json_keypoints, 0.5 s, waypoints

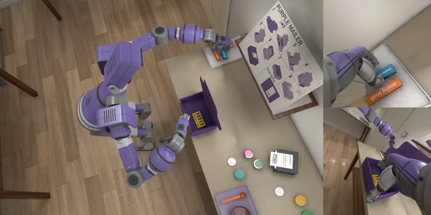R 407 -220 147, 8 20 -98, 37 90 22, 96, tips 15 -12 123, 21 106 124, 4 106 125, -13 107 122. L 752 278 58, 0 1 -100, -99 -15 0, 43, tips 15 -18 124, 21 -76 125, 4 -76 125, -13 -77 122. Base. Camera 466 -645 1599, -11 36 -93, 98 -11 -15
{"right": {"points": [398.1, -244.6, 264.2, 386.0, -272.6, 134.5, 428.6, -167.7, 159.7], "thumb": [14.9, -12.5, 122.9], "index": [21.2, 105.6, 124.1], "middle": [3.8, 106.3, 125.5], "ring": [-12.5, 106.7, 122.0]}, "left": {"points": [751.7, 277.5, 177.6, 720.6, 273.8, 57.5, 782.7, 283.0, 57.6], "thumb": [15.2, -17.8, 124.3], "index": [20.8, -75.6, 125.3], "middle": [4.3, -75.6, 125.3], "ring": [-12.8, -76.5, 121.8]}, "base": [0.0, 0.0, 0.000]}

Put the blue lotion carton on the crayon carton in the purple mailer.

{"right": {"points": [398.4, -244.7, 264.3, 386.3, -272.7, 134.5, 428.9, -167.8, 159.8], "thumb": [14.9, -12.6, 123.2], "index": [20.9, 105.4, 124.3], "middle": [3.8, 106.5, 125.4], "ring": [-12.5, 106.9, 122.0]}, "left": {"points": [753.2, 278.2, 144.0, 722.5, 274.5, 23.9, 784.5, 283.9, 24.2], "thumb": [15.4, -17.8, 124.3], "index": [20.8, -75.5, 125.5], "ring": [-12.8, -77.0, 121.8]}, "base": [-0.1, -0.1, 0.000]}
